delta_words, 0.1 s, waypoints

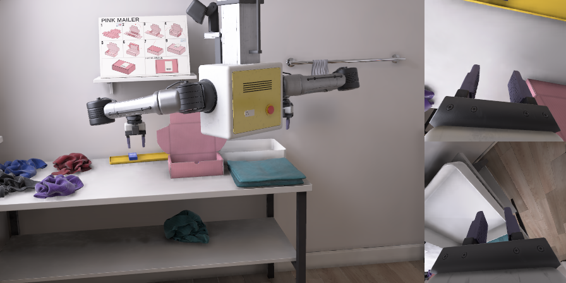R 344 448 2412, 0 100 -1, 94 0 -33, 34. L -371 479 2227, 1 100 0, 98 0 19, 55. Base. Camera 591, -1 21 98, 100 3 0

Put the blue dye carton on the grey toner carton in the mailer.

R right 1 L left 26 down 17 away 95 cw 3 B500500500
